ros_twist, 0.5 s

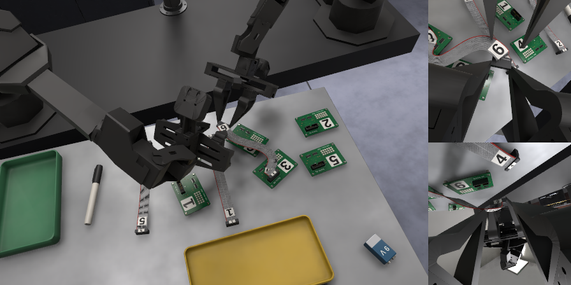R 364 -16 79, -59 60 -54, -72 -69 2, 36. L 335 14 59, 47 -52 -71, -72 -69 3, 24. Camera 762 -80 630, -55 8 -83, 27 96 -9

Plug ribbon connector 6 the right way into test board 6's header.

right_twist: {linear: {x: 0.000, y: 0.000, z: 0.000}, angular: {x: 0.00, y: 0.00, z: 0.00}}
right_gripper: {position: 0.036}
left_twist: {linear: {x: 0.002, y: -0.008, z: 0.002}, angular: {x: -0.01, y: -0.03, z: -0.03}}
left_gripper: {position: 0.014}
